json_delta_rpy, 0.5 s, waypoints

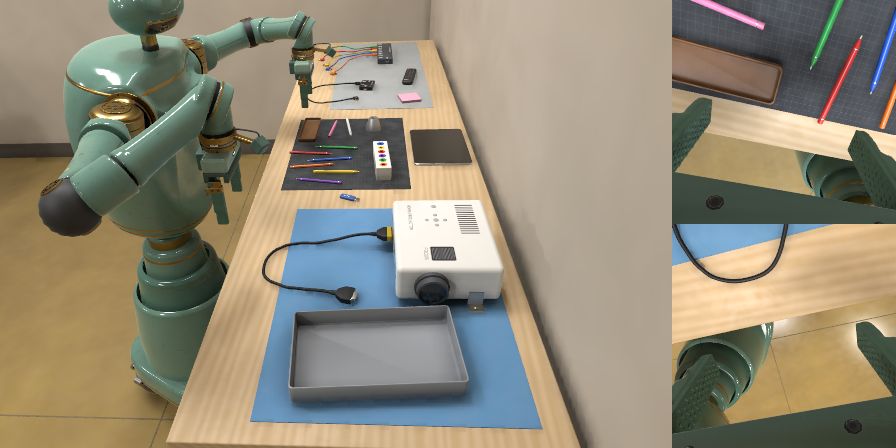R 330 -360 209, -1 0 -100, 0 -100 0, 110. L 406 331 162, 0 0 -100, 0 -100 0, 110. Camera 616 -1195 733, -8 82 -57, 100 6 -5

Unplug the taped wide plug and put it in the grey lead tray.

{"right": {"position": {"x": -1.6, "y": 0.6, "z": -29.9}, "rotation": {"roll": -0.2, "pitch": -0.5, "yaw": 0.0}}, "left": {"position": {"x": -0.3, "y": -0.7, "z": -29.2}, "rotation": {"roll": -0.1, "pitch": -0.1, "yaw": 0.0}}}
